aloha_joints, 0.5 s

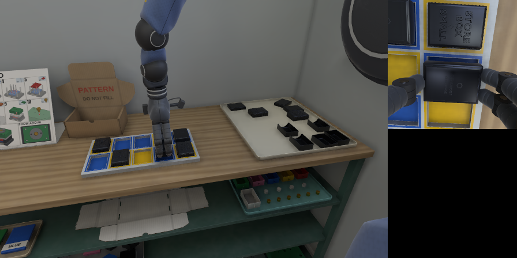R joints 1 125 -59 121 -27 8 18, 291 -766 56, 0 0 -100, 4 100 0, 72, tips 0 -48 176, 15 46 177, -15 46 177. Torso joints 736. Base. Camera 337 -80 498, -20 -85 -49, -97 24 -2
[0.024, 2.186, -1.032, 2.116, -0.463, 0.133, 0.312, 0.47, 0.000, -0.048, 0.176, 0.015, 0.046, 0.177, -0.015, 0.046, 0.177, 0.736, 0.000, 0.000, 0.000]

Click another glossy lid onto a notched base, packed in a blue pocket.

[0.015, 2.156, -1.033, 2.107, -0.462, 0.107, 0.309, 0.37, 0.000, -0.021, 0.170, 0.015, 0.025, 0.174, -0.015, 0.025, 0.174, 0.736, 0.000, 0.000, 0.000]
